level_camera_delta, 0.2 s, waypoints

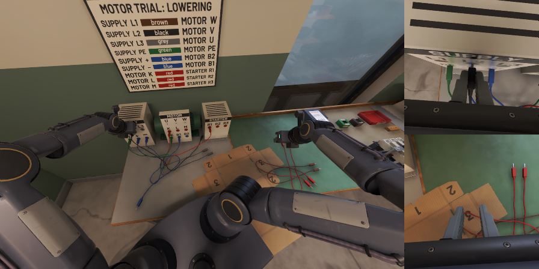R 377 534 386, 2 88 47, 100 0 -4, 24. L -387 575 469, -6 89 46, 99 0 13, 11. Base. Head -31 52. Camera 749, 0 78 62, 100 0 0

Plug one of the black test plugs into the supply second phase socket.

R500500499 L498498514501500500489 B500500500
